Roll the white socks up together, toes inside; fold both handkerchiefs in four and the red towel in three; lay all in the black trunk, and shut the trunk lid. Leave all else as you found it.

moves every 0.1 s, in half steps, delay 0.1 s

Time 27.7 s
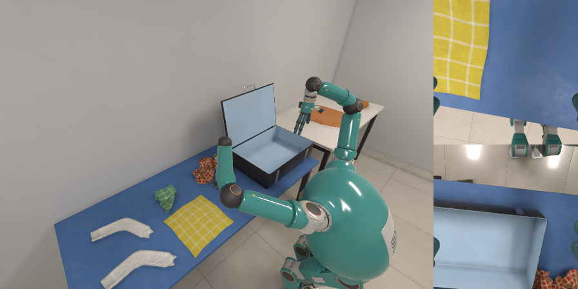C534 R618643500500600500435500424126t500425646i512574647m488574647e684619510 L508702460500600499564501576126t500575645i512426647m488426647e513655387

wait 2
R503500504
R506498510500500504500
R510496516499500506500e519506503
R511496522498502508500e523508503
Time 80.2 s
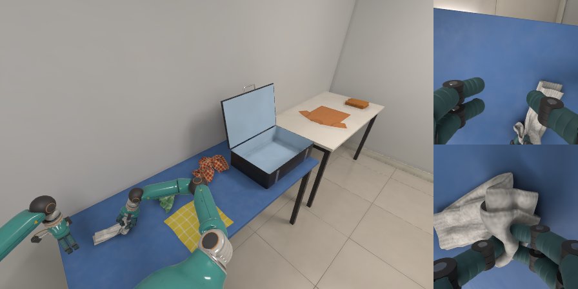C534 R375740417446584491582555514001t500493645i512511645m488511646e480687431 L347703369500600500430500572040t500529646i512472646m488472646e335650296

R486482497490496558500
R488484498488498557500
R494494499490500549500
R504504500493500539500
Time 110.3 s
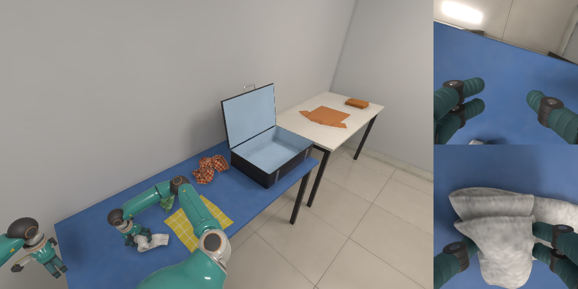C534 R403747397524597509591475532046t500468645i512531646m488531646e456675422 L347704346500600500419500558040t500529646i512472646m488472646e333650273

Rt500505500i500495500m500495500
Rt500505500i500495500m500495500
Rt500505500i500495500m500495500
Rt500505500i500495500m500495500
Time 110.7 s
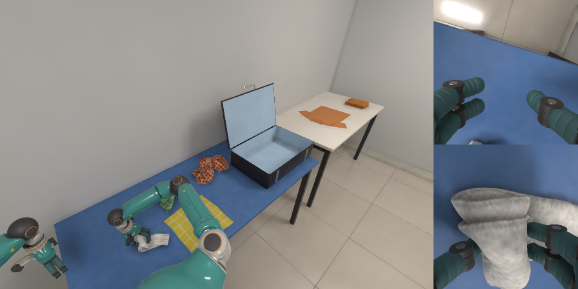C534 R403747397524597509591475532036t500473645i512526646m488526646e456675422 L347704346500600500419500558040t500529646i512472646m488472646e333650273

Rt500505500i500495500m500495500
Rt500505500i500495500m500495500
Rt500505500i500495500m500495500
Rt500505500i500495500m500495500
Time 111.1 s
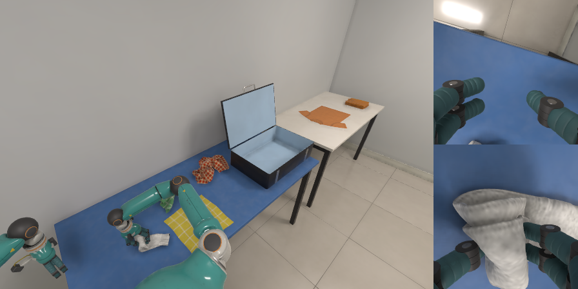C534 R403747397524597509591475532025t500479645i512521647m488520646e456675422 L347704346500600500419500558040t500529646i512472646m488472646e333650273

Rt500505500i500495500m500495500
Rt500505500i500495500m500495500
Rt500505500i500495500m500495500
Rt500505500i500494500m500495500
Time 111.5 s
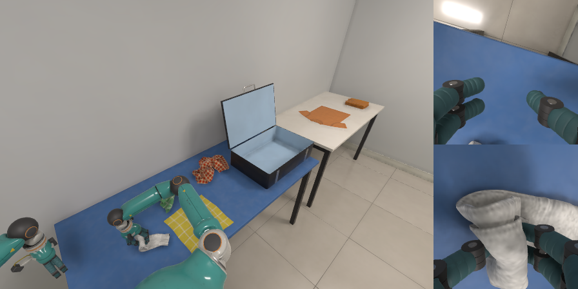C534 R403747397524597509591475532015t500484646i512516647m488516647e456675422 L347704346500600500419500558040t500529646i512472646m488472646e333650273

Rt500505500i500494500m500494500
Rt500506499i500493499m500493499
Rt500502499i500492499m500493499
Ri500492499m500492499
Ri500497499m500492499
Rm500492499
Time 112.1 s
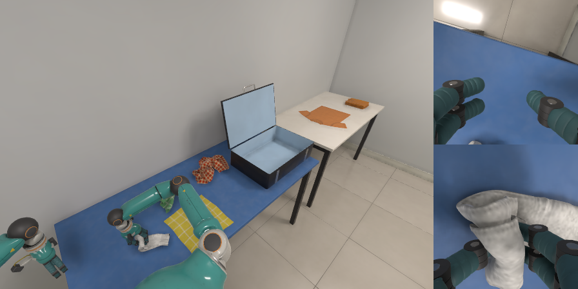C534 R403747397524597509591475532010t500484647i512511648m488511648e456674422 L347704346500600500419500558040t500529646i512472646m488472646e333650273

Ri500495498m500496498
Rt500516493i500485494m500487494
Rt500528485i500476488m500478488
Rt500535478i500471484m500472484
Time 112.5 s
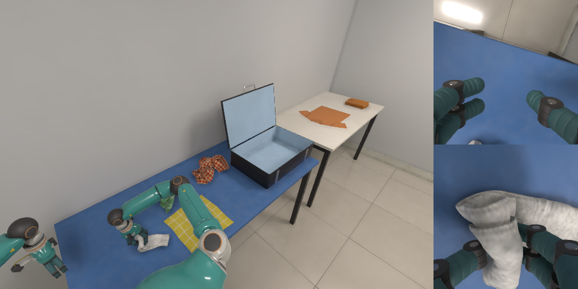C534 R403747397524597509591475532006t500485646i512509647m488508647e456674422 L347704346500600500419500558040t500529646i512472646m488472646e333650273

hold
R500502500
hold
R500504500
hold
hold
R500504500
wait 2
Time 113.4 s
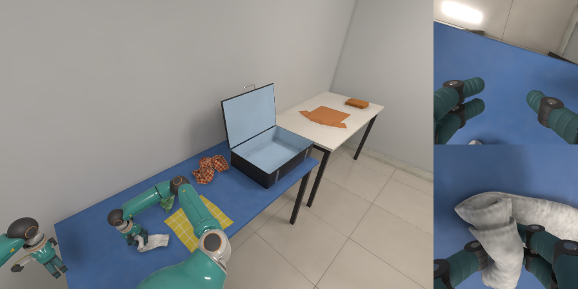C534 R403748397524597509591475532005t500486645i512508647m488508647e456675422 L347704346500600500419500558040t500529646i512472646m488472646e333650273

R500504500
hold
hold
R500506500
hold
hold
R500506500
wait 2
Rt500533480
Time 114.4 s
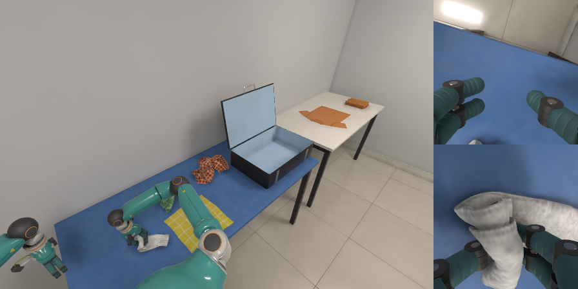C534 R403748397524597509591475532005t500486645i512508647m488508647e455675421 L347704346500600500419500558040t500529646i512472646m488472646e333650273

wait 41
R491496500492498520500
R479486501483496541500
R477482501480496551500
R473482500479496552500
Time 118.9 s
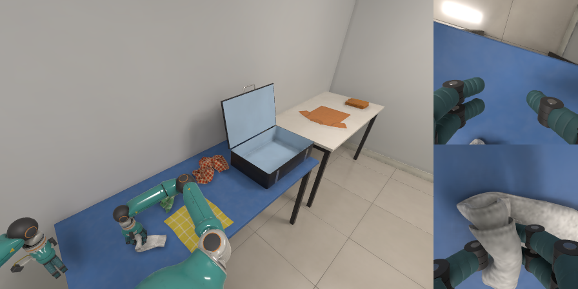C534 R399746396500600500594500535005t500486645i512508647m488507647e466675427 L347704346500600500419500558040t500529646i512472646m488472646e333650273

R469486499479496552500
R463492501479498552500
R460496499479500552500e566530516
R458500498479500552500t500534479
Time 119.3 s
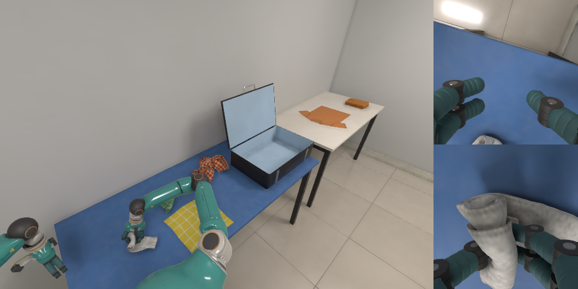C534 R392743396467593487587536534004t500485646i512507646m488507646e478679431 L347704346500600500419500558040t500529646i512472646m488472646e333650273

R458500498479500552500
R458502498479500552500
R458502498480500551500
R458506498481500549500
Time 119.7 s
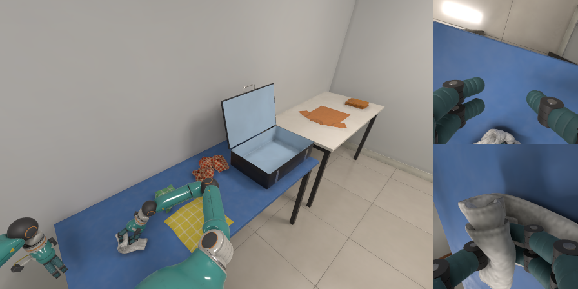C534 R381743395432568473564573525004t500485646i512506646m488506646e491692432 L347704346500600500419500558040t500529646i512472646m488472646e333650273

R459512497484500544500
R466518496487500534500e500548491
R479512498492500520500
hold
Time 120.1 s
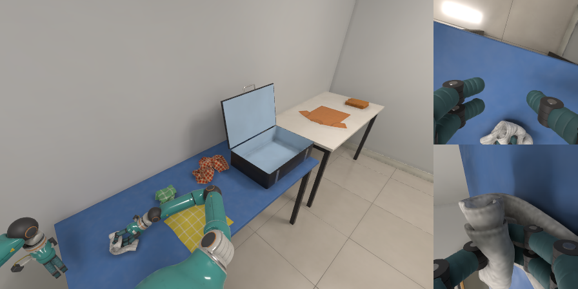C534 R374745395418547468544588517004t500485646i512506645m488505645e492702431 L347703346500600500419500558040t500529646i512472646m488472646e333650273

hold
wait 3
R502500501
hold
hold
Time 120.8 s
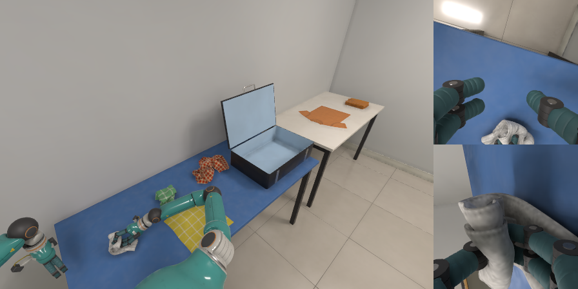C534 R374745395418547468544588517004t500485646i512506645m488505645e492702431 L347704346500600500419500558040t500529646i512472646m488472646e333650273

hold
R500498500t500532481i500479489m500479489
R500498500501500498500t500517491i500493496m500494496
R500496500t500498498i500511500m500511500
R498496499501500498500t500492499i500517501m500517501
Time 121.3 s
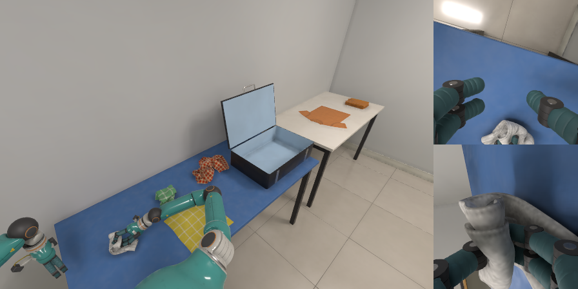C534 R374744395418548468544588517008t500484645i512509645m488509645e492701431 L347704346500600500419500558040t500529646i512472646m488472646e333650273

R500496500t500490500i500516501m500517501
R500498500501500498500t500491501i500513501m500514501
R502500501t500497501i500509501m500511501
R502502501502500496500t500496500i500511500m500513501
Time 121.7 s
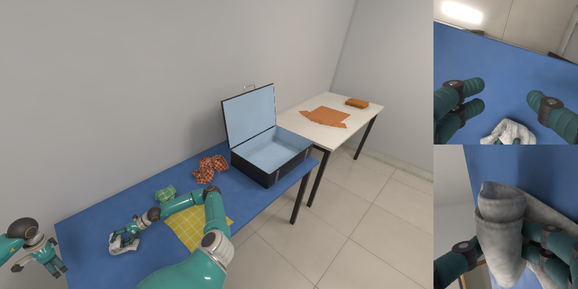C534 R374743395419549468545587518031t500474645i512523646m488522646e492701431 L347704346500600500419500558040t500529646i512472646m488472646e333650273

R512504504505500491500t500494500i500514500m500517500
R520506508506500485500i500513500m500516500
R526510511505500482500t500497500i500511500m500514500
R526510511506500480500
